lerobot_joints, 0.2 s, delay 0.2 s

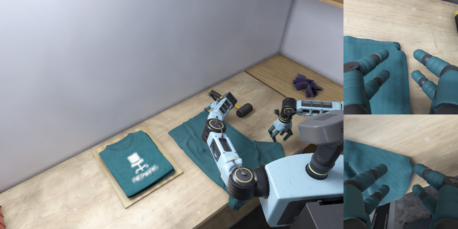R joints 96 33 -102 100 -87 81 -29, 466 -98 958, 0 -1 -100, 10 -99 1, 37, tips 18 -27 131, 19 26 131, -19 26 131, -19 -26 131. L joints 87 16 -104 49 -120 62 -4, 730 219 945, 54 30 -78, 61 -79 12, 35, tips 19 26 131, 19 -25 132, -19 -26 131, -19 26 131. Torso joints 718. Base. Camera -397 480 2049, 71 -1 -71, -7 -100 -5
{"right_j1.pos": 96.5, "right_j2.pos": 32.5, "right_j3.pos": -102.2, "right_j4.pos": 99.8, "right_j5.pos": -86.5, "right_j6.pos": 80.9, "right_j7.pos": -29.3, "right_grip.pos": 33, "right_thumb_x.pos": 18.4, "right_thumb_y.pos": -26.6, "right_thumb_z.pos": 131.5, "right_index_x.pos": 18.6, "right_index_y.pos": 26.4, "right_index_z.pos": 131.3, "right_middle_x.pos": -18.6, "right_middle_y.pos": 26.5, "right_middle_z.pos": 131.3, "right_ring_x.pos": -18.6, "right_ring_y.pos": -26.4, "right_ring_z.pos": 131.5, "left_j1.pos": 87.1, "left_j2.pos": 16.4, "left_j3.pos": -104.2, "left_j4.pos": 49.0, "left_j5.pos": -120.4, "left_j6.pos": 61.7, "left_j7.pos": -3.7, "left_grip.pos": 31, "left_thumb_x.pos": 18.7, "left_thumb_y.pos": 25.9, "left_thumb_z.pos": 131.5, "left_index_x.pos": 18.6, "left_index_y.pos": -25.3, "left_index_z.pos": 131.6, "left_middle_x.pos": -18.6, "left_middle_y.pos": -25.6, "left_middle_z.pos": 131.3, "left_ring_x.pos": -18.6, "left_ring_y.pos": 25.7, "left_ring_z.pos": 131.2, "t1.pos": 717.8, "forward.pos": 0.0, "left.pos": 0.0, "turn_left.pos": 0.0}

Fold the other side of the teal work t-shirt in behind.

{"right_j1.pos": 94.3, "right_j2.pos": 35.4, "right_j3.pos": -104.3, "right_j4.pos": 103.4, "right_j5.pos": -89.6, "right_j6.pos": 78.0, "right_j7.pos": -19.7, "right_grip.pos": 33, "right_thumb_x.pos": 18.4, "right_thumb_y.pos": -26.8, "right_thumb_z.pos": 131.5, "right_index_x.pos": 18.6, "right_index_y.pos": 25.9, "right_index_z.pos": 131.3, "right_middle_x.pos": -18.6, "right_middle_y.pos": 26.7, "right_middle_z.pos": 131.3, "right_ring_x.pos": -18.6, "right_ring_y.pos": -26.7, "right_ring_z.pos": 131.5, "left_j1.pos": 85.7, "left_j2.pos": 15.2, "left_j3.pos": -105.3, "left_j4.pos": 47.8, "left_j5.pos": -123.5, "left_j6.pos": 57.9, "left_j7.pos": -1.2, "left_grip.pos": 33, "left_thumb_x.pos": 18.7, "left_thumb_y.pos": 27.0, "left_thumb_z.pos": 131.5, "left_index_x.pos": 18.6, "left_index_y.pos": -26.1, "left_index_z.pos": 131.5, "left_middle_x.pos": -18.6, "left_middle_y.pos": -26.2, "left_middle_z.pos": 131.3, "left_ring_x.pos": -18.6, "left_ring_y.pos": 26.2, "left_ring_z.pos": 131.2, "t1.pos": 717.8, "forward.pos": 0.1, "left.pos": -0.1, "turn_left.pos": 0.0}
